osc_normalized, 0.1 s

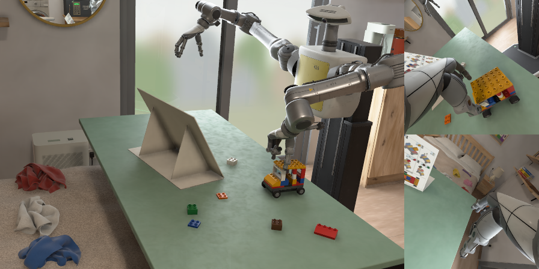R 510 -442 329, 0 0 -100, 100 0 0, 104, tips 9 -10 133, 25 112 135, 6 113 135, -11 113 131. L 497 421 120, -1 -1 -100, 2 100 -1, 49, tips 11 -6 134, 16 -96 135, 7 -47 80, -11 -44 71. Base. Camera 1351 1678 749, -38 -86 -34, -92 38 6

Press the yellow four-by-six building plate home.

[0.000, 0.000, 0.000, 0.000, 0.000, 0.000, -1.00, 0.000, 0.000, 0.000, 0.000, 0.000, 0.000, 0.000, 0.000, 0.000, 0.000, 0.000, 0.000, -0.008, 0.003, 0.024, 0.004, -0.003, -0.003, 0.05, 0.000, 0.000, 0.000, 0.000, 0.000, 0.000, 0.000, 0.000, 0.000, 0.000, 0.000, 0.000, 0.000, 0.000, 0.000]
